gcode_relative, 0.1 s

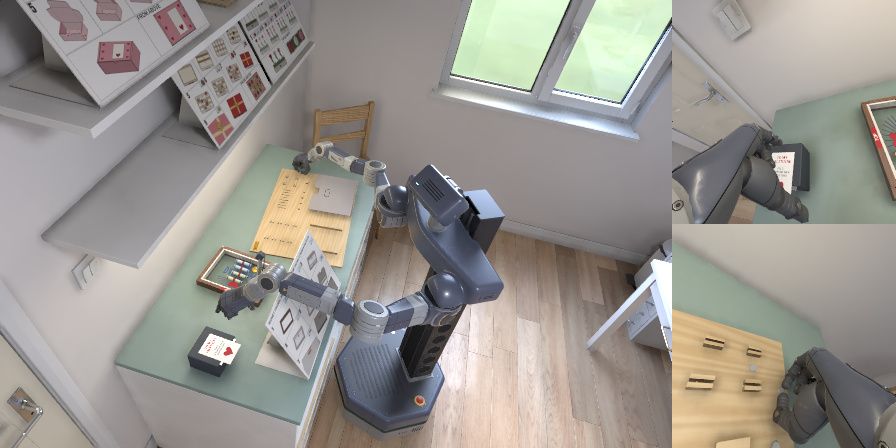R 298 -845 5, 3 -4 -100, 64 -77 5, 0, tips 17 34 106, 19 56 108, 7 43 69, -10 40 61, -21 39 55. L 693 40 201, 1 -14 -99, -100 8 -2, 64, tips 15 7 125, 15 -101 125, 6 -44 74, -9 -40 66, -21 -40 60. Base. Camera 694 877 1422, -24 -67 -70, -96 25 9

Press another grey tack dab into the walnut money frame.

T1 G91 G1 X0.0 Y0.2 Z5.4
T1 M100 (middle) 0.0 0.0 -1.6
T1 M100 (ring) 0.1 0.4 -1.1
T1 M100 (little) -0.1 0.5 -1.0
T2 G91 G1 X0.0 Y0.0 Z0.0 A0.0 B0.0 C0.0 S63.5
